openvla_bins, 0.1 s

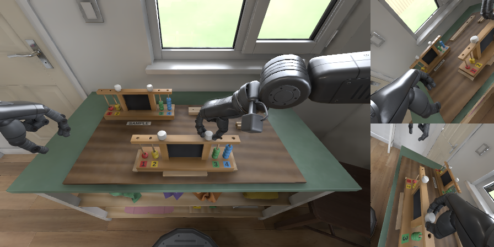R 73 33 401, 0 69 72, -85 -38 37, 19, tips 15 30 124, 25 63 125, 6 64 125, -10 41 57, -22 41 51. L -329 41 328, 0 70 72, -26 69 -67, 37, tips 15 -20 124, 24 -72 125, 6 -73 125, -10 -40 66, -22 -39 59. Base. Head 0 37. Camera 490, 0 -69 -72

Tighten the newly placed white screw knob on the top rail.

128 128 128 128 137 138 11 128 128 128 128 128 128 128 128 128 128 128 128 128 128 128 128 128 128 128 128 128 100 128 128 128 128 128 128 128 128 128 128 128 128 128 128 128 128 128 128 128 128
